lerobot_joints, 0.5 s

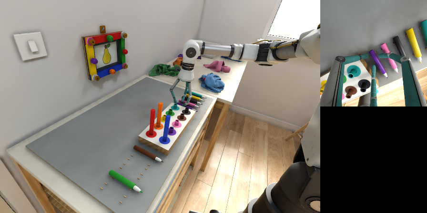R joints 38 63 -43 93 -112 88 -9, 486 -375 39, 1 0 -100, -86 -51 -1, 39, tips 0 -26 200, 23 12 199, -22 13 200. Torso joints 369. Base. Camera 234 390 529, 37 -75 -56, -86 -50 9
{"j1.pos": 38.4, "j2.pos": 62.7, "j3.pos": -42.9, "j4.pos": 93.4, "j5.pos": -112.1, "j6.pos": 88.2, "j7.pos": -9.0, "grip.pos": 22, "thumb_x.pos": 0.0, "thumb_y.pos": -25.6, "thumb_z.pos": 199.8, "index_x.pos": 22.7, "index_y.pos": 12.3, "index_z.pos": 199.1, "middle_x.pos": -22.2, "middle_y.pos": 12.6, "middle_z.pos": 199.6, "t1.pos": 368.5, "forward.pos": 0.0, "left.pos": 0.0, "turn_left.pos": 0.0}

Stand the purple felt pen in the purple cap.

{"j1.pos": 37.6, "j2.pos": 61.4, "j3.pos": -43.8, "j4.pos": 91.9, "j5.pos": -113.6, "j6.pos": 86.9, "j7.pos": -9.2, "grip.pos": 13, "thumb_x.pos": 0.0, "thumb_y.pos": -15.9, "thumb_z.pos": 199.8, "index_x.pos": 14.2, "index_y.pos": 7.6, "index_z.pos": 199.9, "middle_x.pos": -14.7, "middle_y.pos": 8.2, "middle_z.pos": 199.6, "t1.pos": 368.5, "forward.pos": 0.0, "left.pos": 0.0, "turn_left.pos": 0.0}
